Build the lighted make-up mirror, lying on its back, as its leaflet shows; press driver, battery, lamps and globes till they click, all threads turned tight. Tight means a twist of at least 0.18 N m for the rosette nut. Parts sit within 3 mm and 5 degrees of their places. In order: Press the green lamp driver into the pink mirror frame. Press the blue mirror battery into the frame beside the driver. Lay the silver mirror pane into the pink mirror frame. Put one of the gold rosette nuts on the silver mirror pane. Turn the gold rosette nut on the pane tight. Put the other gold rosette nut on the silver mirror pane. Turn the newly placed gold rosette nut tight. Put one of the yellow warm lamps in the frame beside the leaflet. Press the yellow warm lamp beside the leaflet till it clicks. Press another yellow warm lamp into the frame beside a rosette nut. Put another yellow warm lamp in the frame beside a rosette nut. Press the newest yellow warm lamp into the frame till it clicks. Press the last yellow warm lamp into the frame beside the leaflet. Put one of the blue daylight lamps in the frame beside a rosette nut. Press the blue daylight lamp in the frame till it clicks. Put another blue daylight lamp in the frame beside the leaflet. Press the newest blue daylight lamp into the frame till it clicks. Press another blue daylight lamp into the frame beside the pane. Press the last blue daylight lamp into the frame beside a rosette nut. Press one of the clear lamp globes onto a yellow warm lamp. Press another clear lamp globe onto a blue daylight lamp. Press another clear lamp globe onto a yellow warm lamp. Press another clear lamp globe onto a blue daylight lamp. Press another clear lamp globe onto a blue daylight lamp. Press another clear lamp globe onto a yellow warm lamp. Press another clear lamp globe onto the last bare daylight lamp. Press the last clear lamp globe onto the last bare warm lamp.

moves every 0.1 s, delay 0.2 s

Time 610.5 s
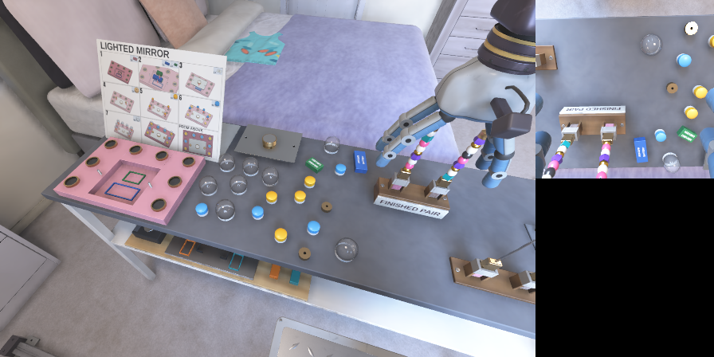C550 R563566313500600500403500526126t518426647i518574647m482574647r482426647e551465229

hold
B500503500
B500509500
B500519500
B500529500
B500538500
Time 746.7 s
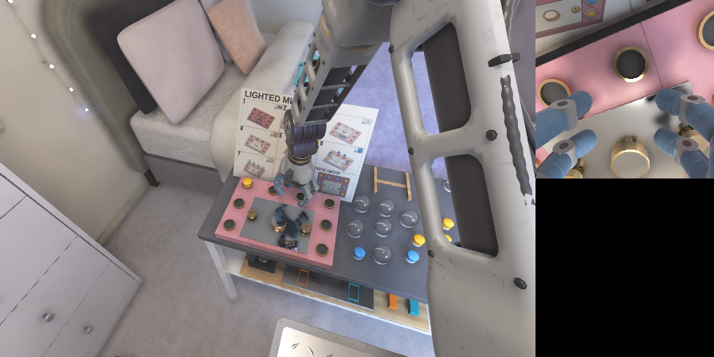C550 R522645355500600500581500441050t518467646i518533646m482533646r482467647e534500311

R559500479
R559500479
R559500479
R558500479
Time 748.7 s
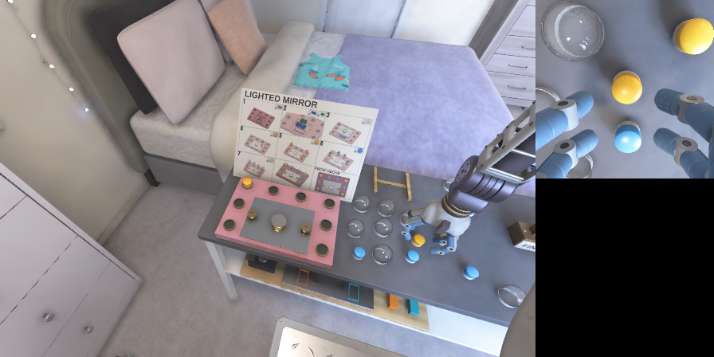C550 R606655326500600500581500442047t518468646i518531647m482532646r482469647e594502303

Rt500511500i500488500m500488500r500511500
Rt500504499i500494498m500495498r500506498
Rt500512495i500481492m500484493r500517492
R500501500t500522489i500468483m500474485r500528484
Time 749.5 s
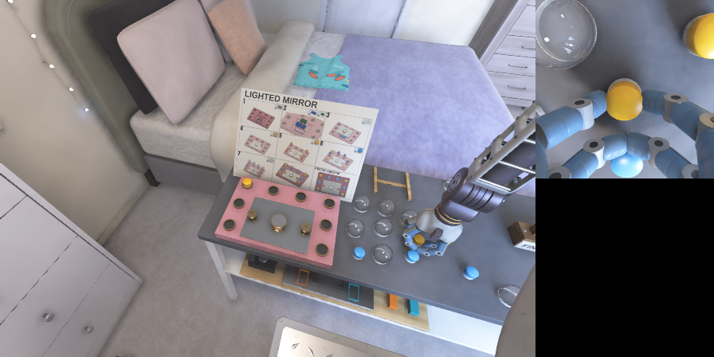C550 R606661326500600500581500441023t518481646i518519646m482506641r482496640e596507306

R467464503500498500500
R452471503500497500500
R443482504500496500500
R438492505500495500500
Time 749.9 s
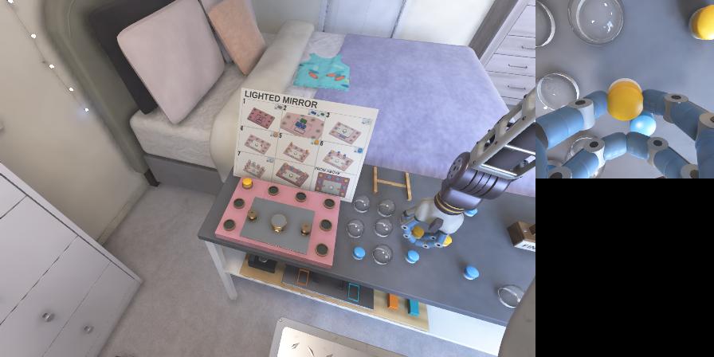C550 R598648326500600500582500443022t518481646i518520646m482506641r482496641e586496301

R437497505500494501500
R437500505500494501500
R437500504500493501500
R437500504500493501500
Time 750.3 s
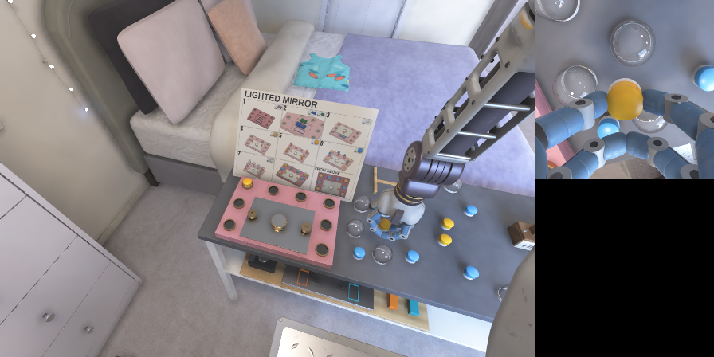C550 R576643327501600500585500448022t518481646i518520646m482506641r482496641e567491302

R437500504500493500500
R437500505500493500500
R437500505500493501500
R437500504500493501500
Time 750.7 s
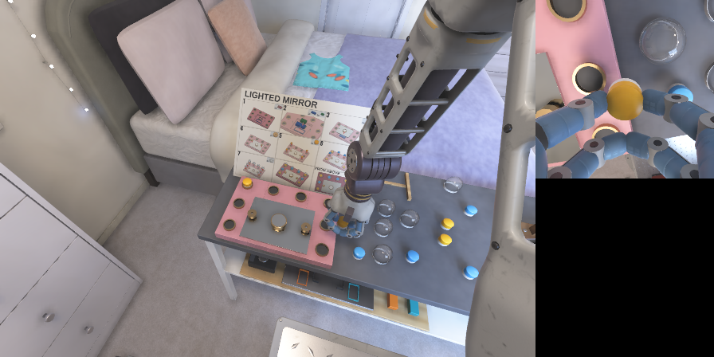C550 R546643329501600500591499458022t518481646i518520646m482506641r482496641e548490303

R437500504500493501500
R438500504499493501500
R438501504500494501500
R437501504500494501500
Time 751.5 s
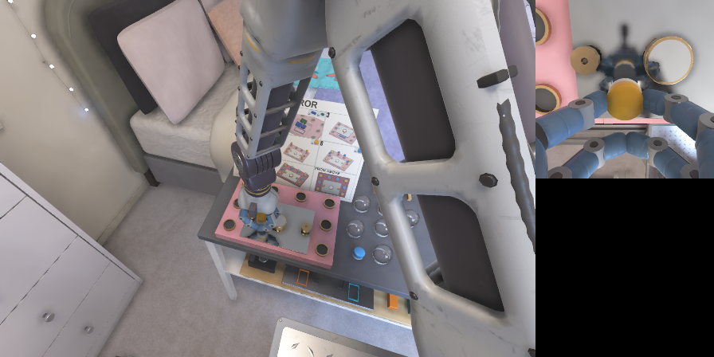C550 R491644332500600500597500477022t518481646i518520646m482506641r482496641e513496298

R469507502
R484504501
hold
hold
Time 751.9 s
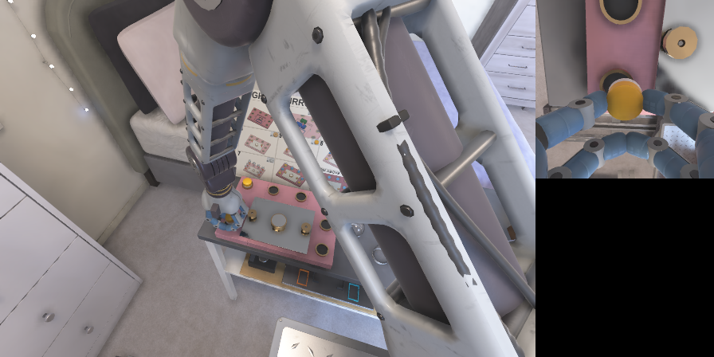C550 R472647333500600500598500481022t518481646i518520646m482506641r482496641e501502297

hold
hold
hold
R501508500
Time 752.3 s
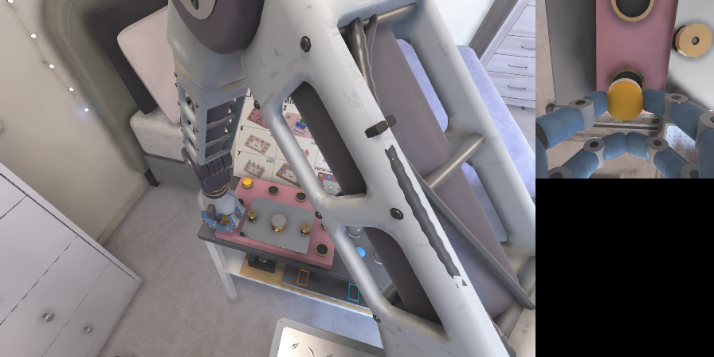C550 R470647333500600500598500481022t518481646i518520646m482506641r482496641e500503297

R502516500
R502517500
R501512500
R500506500
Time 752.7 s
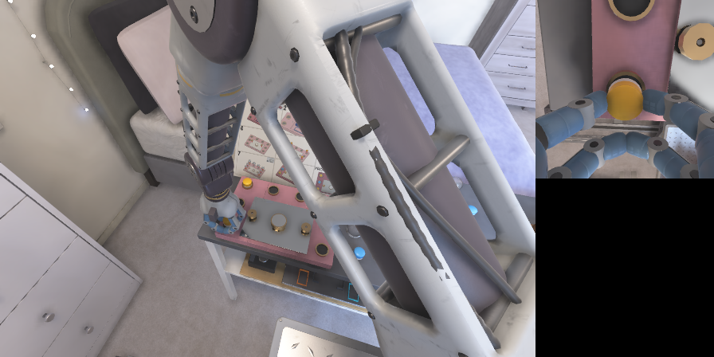C550 R471651333500600500598500481022t518481646i518520646m482506641r482496641e499505299

hold
hold
R500501500t500520491i500470486m500483491r500517491
Rt500507498i500489497m500494498r500506498
R500501500t500499500i500500501m500500501r500501500
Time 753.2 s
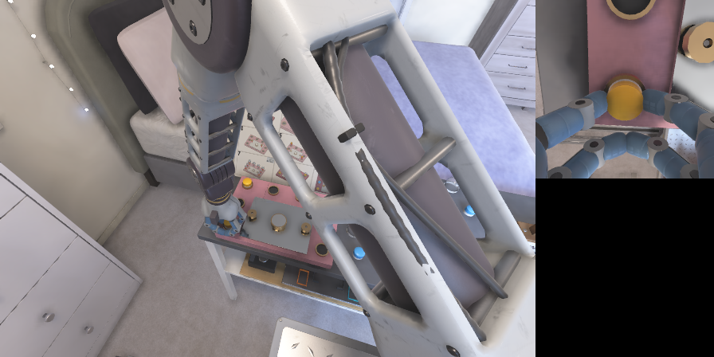C550 R471654333500600500598500481022t518481646i518520646m482506641r482496641e498507300

Ri500501500m500500499r500500499
Rm500500499r500500499
R500499500t500500499i500500499m500500499r500499499
R501490500t500498500i500502500m500502500r500498500
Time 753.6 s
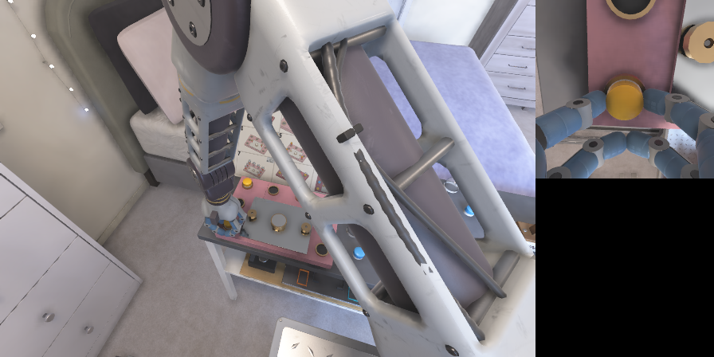C550 R471654333500600500598500481026t518479646i518521647m482507643r482494642e498507300

R504482499t500494500i500505500m500509502r500491502
R512486498i500505500m500513504r500486504
R519496497i500503500m500513503r500486504
R515505497t500500501i500499500m500509502r500489503
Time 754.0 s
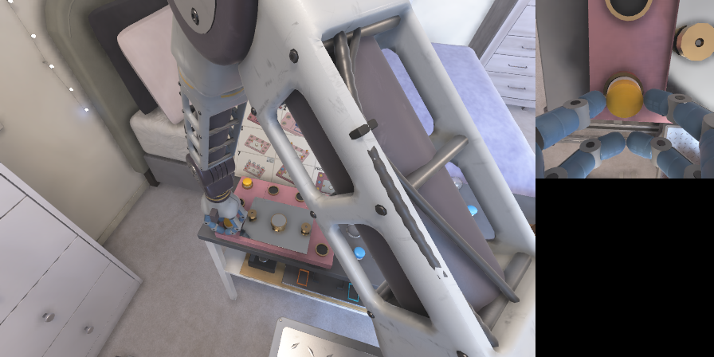C550 R472650333500600500598500481031t518477646i518524647m482510642r482491642e500504299

R506509498t500501500i500499500m500506501
R500511499t500501500
R500514498m500502501
R501513498
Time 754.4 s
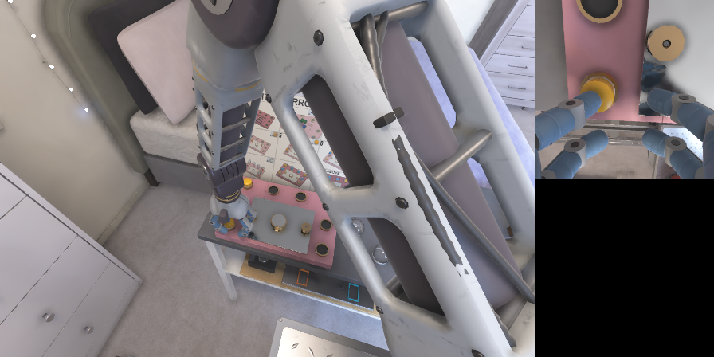C550 R477650332499600500598501481035t518475646i518526647m482523646r482477646e503503299

Rt501498502r500499500
Rt501498503
Rt501497504
R503510498t501493504i500503500m500503500r500496500
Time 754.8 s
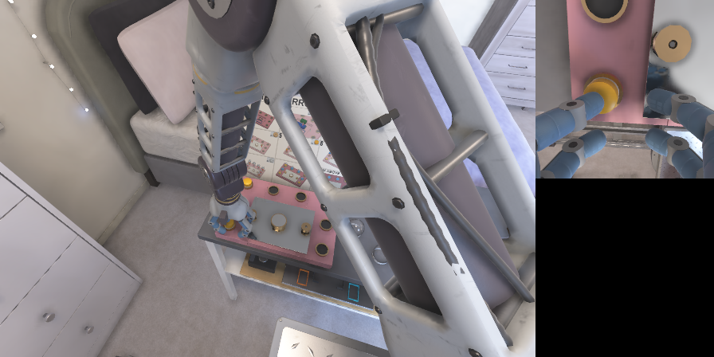C550 R476651332498600502598503481033t518476644i518526647m482525647r482476646e502503300

R503502499t501488504i500506500m500507500r500493500
R504494500t501486503i500507500m500507500r500493500
R508489500t501486502m500505500
R517487499t500497499
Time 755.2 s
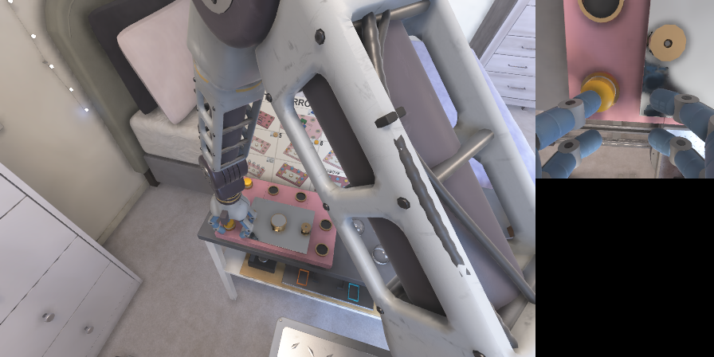C550 R477650331498600501598502481043t519471647i518529647m482529647r482471646e503503299

R535490498t499503498
R551493499500501499500
R561496498500502500500t500503499
R564498497500502500500
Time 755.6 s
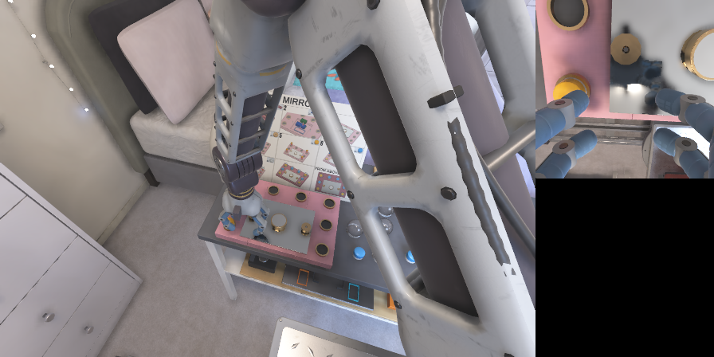C550 R488646331500600500598500481052t519465647i518533647m482532647r482467646e509498298

R566500497500502499500t500501500
R565500497500502499500
R565500497500503500500
R566500497500503500500
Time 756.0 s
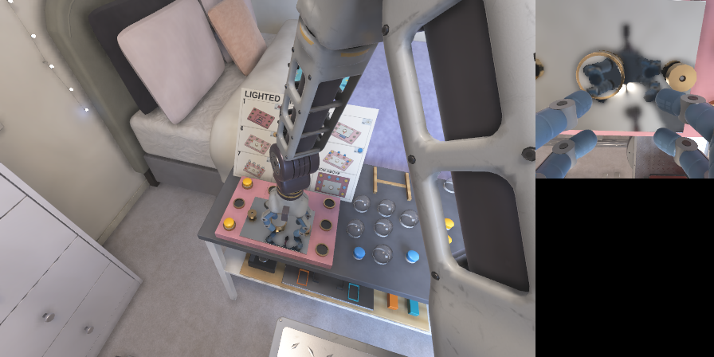C550 R516645330500600500598500478050t519467646i518533647m482532647r482467646e525494302

R566500497500502499500
R565500497500502499500
R565500497500503499500
R566500497500503499500
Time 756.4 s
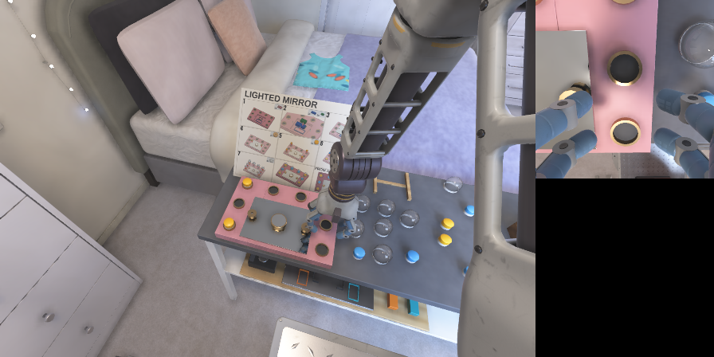C550 R544645329499600500597501474050t518467646i518533647m482533647r482467646e545492304

R566500497500503499500
R566500497500503499500
R565500496
R565500496499502499500
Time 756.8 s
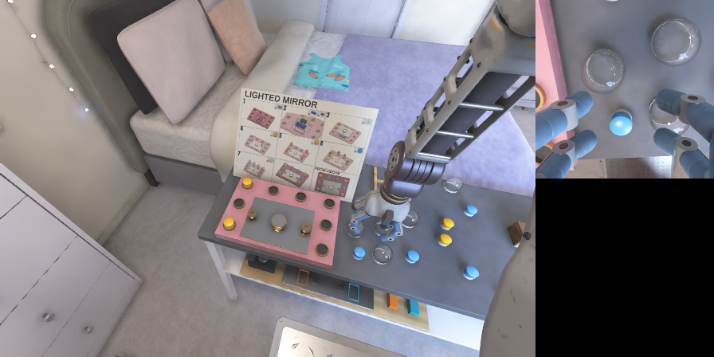C550 R572645328500600500595501470050t518467646i518533647m482533647r482467646e565492303

R565501497499503500500
R565502497
R565504497500502499500
R561506497
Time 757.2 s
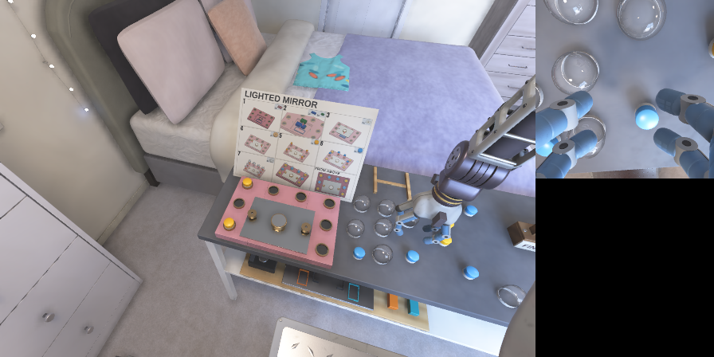C550 R600645327499600500594501466050t518467646i518533647m482533647r482467646e584494299

R548507497500501499500
R533507498
R517505500
R506502500
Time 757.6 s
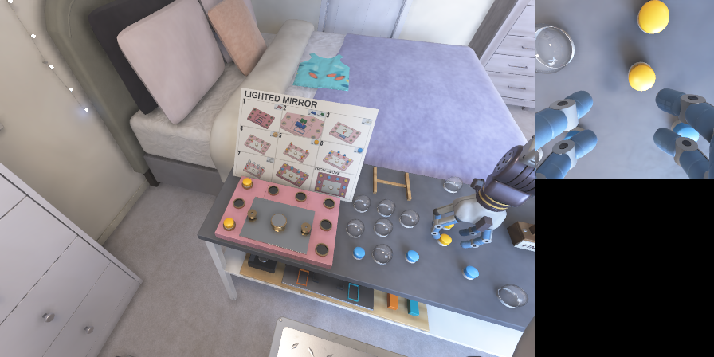C550 R624648326499600500594500465050t518467646i518533647m482533647r482467646e600499295

hold
hold
R499516499t500501500i500498500m500498500r500501500
R499531498t500505500i500495500m500495500r500505500
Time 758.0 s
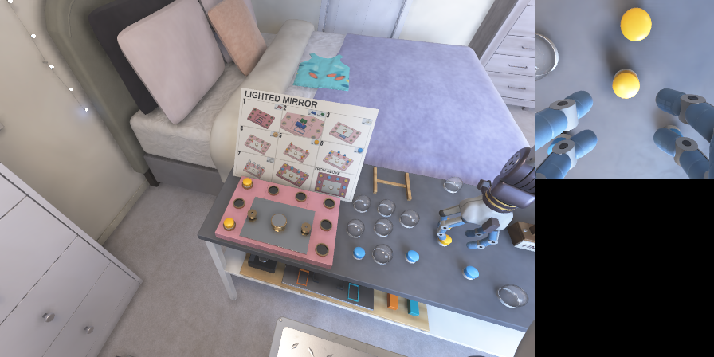C550 R627648326500600500594500465050t518467646i518533647m482533647r482467646e602501295

R500532498t500508500i500491500m500491500r500508500
R500522499t500510500i500489500m500489500r500511500
R500512500t500511500i500488500m500488500r500511500
R500504500t500511500i500489500m500489500r500511500
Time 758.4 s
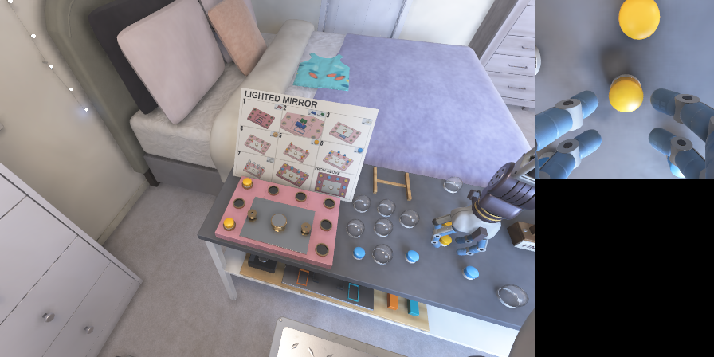C550 R626659326500600499594500465038t518473646i518527647m482527647r482473646e606507300

Rt500506498i500491497m500491497r500508498
Rt500515493i500477489m500480490r500520491
Rt500524487i500465480m500470482r500529483
R499499500t500526487i500464480m500474484r500526484
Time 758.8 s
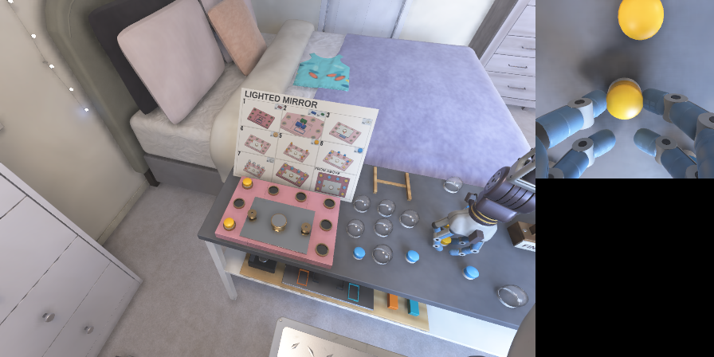C550 R626661326500600500594500465025t518480647i518521647m482515646r482484646e607510301

R498489500t500528487i500463480m500478488r500522488
R495477500t500527487
R484467498
R469465497
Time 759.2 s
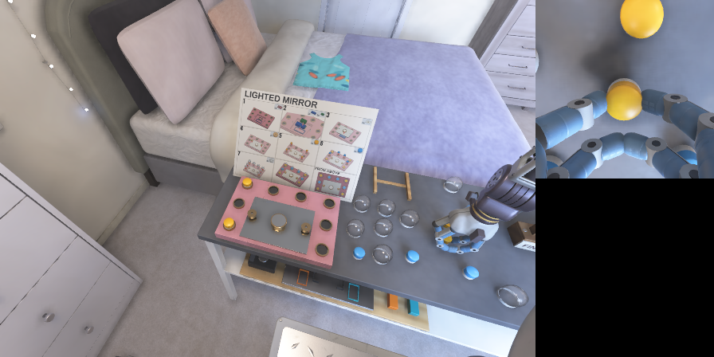C550 R626659326500600500594500465022t518481646i518519646m482504640r482494641e606508300

R455471495
R446481495
R442491494
R440497493
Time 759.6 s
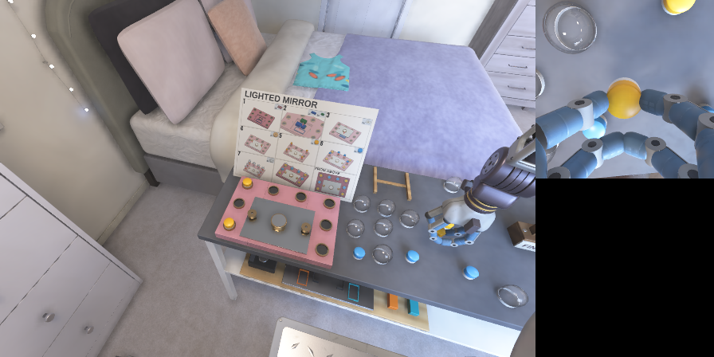C550 R611645324500600500594500465022t518481646i518519646m482504641r482494642e595496295

R439500493
R439500494
R440500494
R440500493
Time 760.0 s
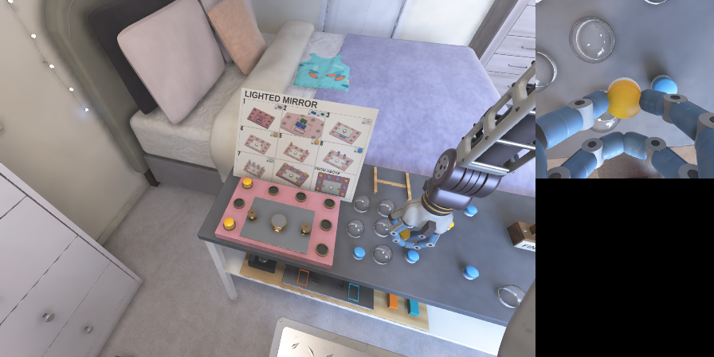C550 R588643321501600500594499465022t518481646i518519646m482504641r482494642e579490297

R440501493
R440502493
R441504494
R444506494
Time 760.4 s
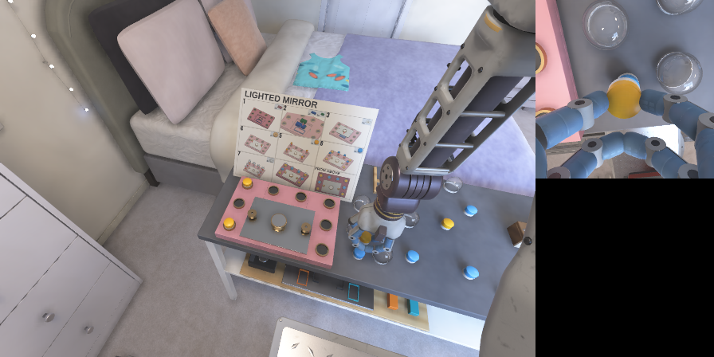C550 R562643318501600500594499465022t518481646i518519646m482504641r482494642e561488300

R456507495
R470507496
R485504499
R495501500
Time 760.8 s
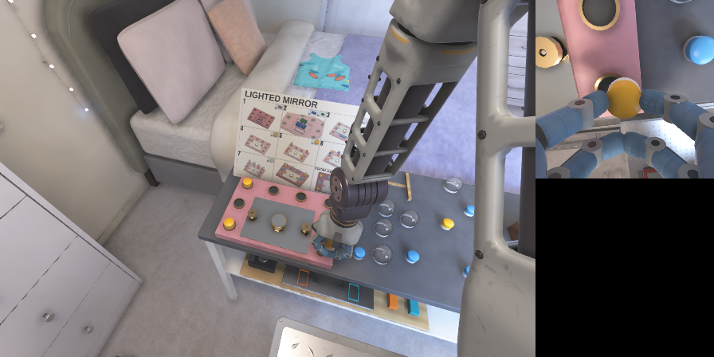C550 R538646314500600500594500465022t518481646i518519646m482504641r482494642e542490302

hold
hold
R500507501
R500515501
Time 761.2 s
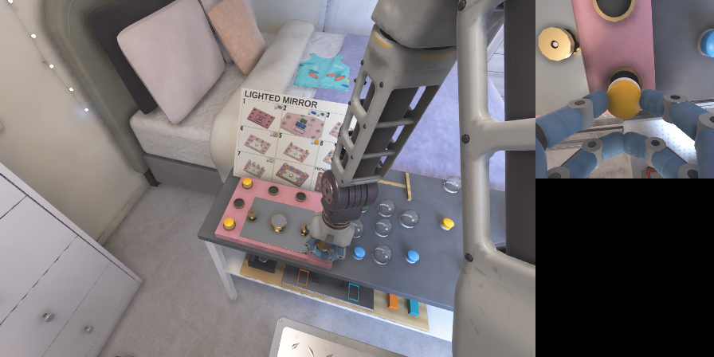C550 R536647314500600500594500465022t518481646i518519646m482504641r482494642e539491302

R500516500
R500511500
R500506500
hold
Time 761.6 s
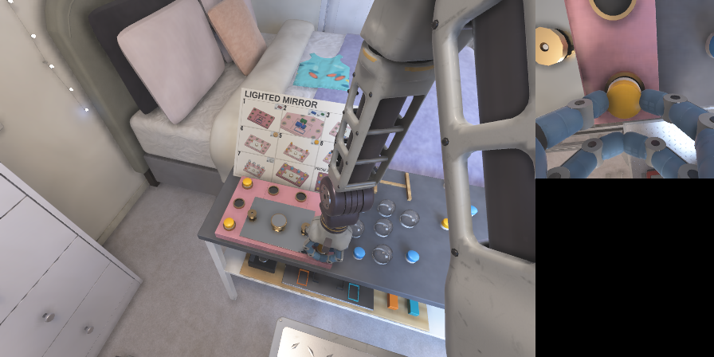C550 R536652314500600500594500465022t518481646i518519646m482504641r482494642e538495307

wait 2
Rt500514495i500480492m500489494r500512494
R500501500t500501500i500499500m500499500r500501500
Rt500499500i500501500m500501500r500499500
hold
R500501500t500500499m500500499r500500499
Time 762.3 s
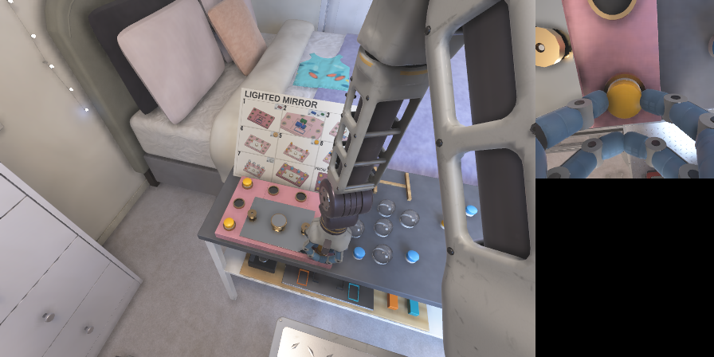C550 R536653314500600500594500465024t518480646i518520646m482505642r482493642e538497308

R500499500t500499500i500500499m500501500r500500499
R501492500t500495500i500504500m500505501r500495501
R504485499t500493500i500506500m500513503r500488503
R512488496i500505501m500515504r500487504
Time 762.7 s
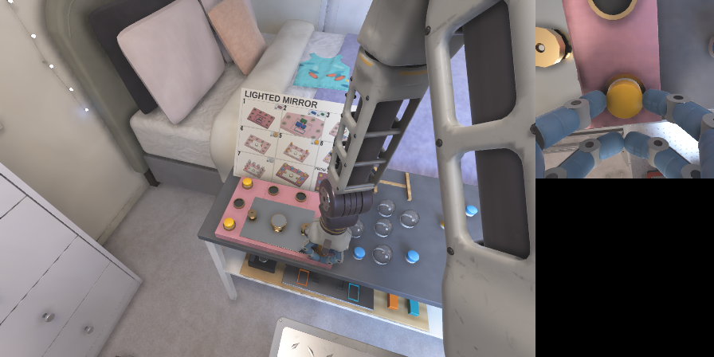C550 R536653314500600500594500465028t518478646i518522646m482507642r482491642e538496308

R518496493t500499500i500501500m500513503r500489503
R513504494t500502501m500508502r500493502
R505509497i500499500m500505501
R500512499
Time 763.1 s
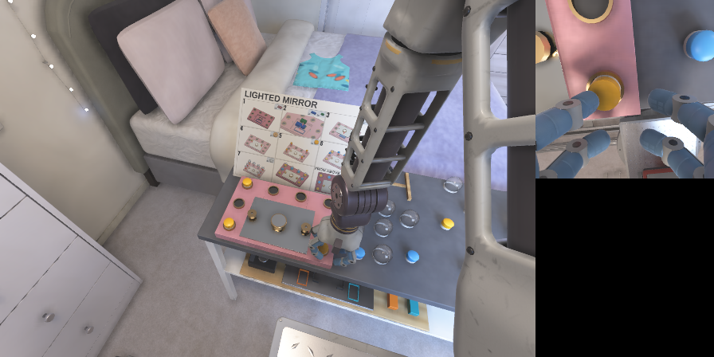C550 R541649312500600500594500465038t518473646i518526646m482521645r482478646e542493305

R499514499r500498500
R500513498
R501512498498501499500r500499500
Rt501499503
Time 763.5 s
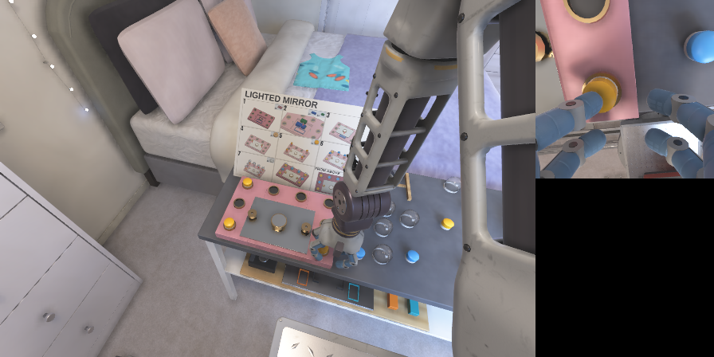C550 R541651313499600502594502465034t518476645i518526646m482525646r482475646e543494307

hold
R501510498t501495503i500503500m500504500r500496500
R501502499t501490503i500507500m500508500r500493500
R503494500t501488503i500507500r500493500
